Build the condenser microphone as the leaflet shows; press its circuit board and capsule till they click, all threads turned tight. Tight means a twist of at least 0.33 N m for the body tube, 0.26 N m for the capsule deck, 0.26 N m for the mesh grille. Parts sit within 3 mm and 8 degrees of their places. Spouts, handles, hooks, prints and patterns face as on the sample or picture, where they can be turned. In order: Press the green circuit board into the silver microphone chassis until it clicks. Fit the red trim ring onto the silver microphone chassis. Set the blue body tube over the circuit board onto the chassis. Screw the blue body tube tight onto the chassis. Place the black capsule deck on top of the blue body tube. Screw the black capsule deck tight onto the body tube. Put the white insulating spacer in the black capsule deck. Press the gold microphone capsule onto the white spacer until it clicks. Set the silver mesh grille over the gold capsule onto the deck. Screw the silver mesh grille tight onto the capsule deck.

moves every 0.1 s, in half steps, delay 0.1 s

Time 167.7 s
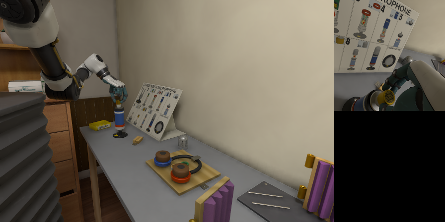C515 R435549489500600500600500499020t514529624i524563625m506565625r490543556l478542551e408521411

hold
R498506499t503522493i498488496m500491496r500500501
R498512499t504529489i497484494m500487495
R498518496t504530488
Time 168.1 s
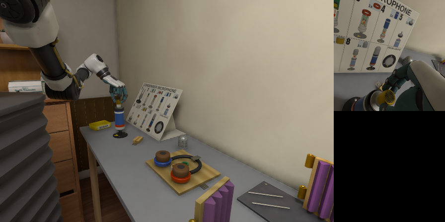C515 R435549489500600500600500499020t514529624i524563625m506565625r490543556l478542551e408521411

R498526496i498484494m500487495r500500499
R499530497
R499536497
R499534497
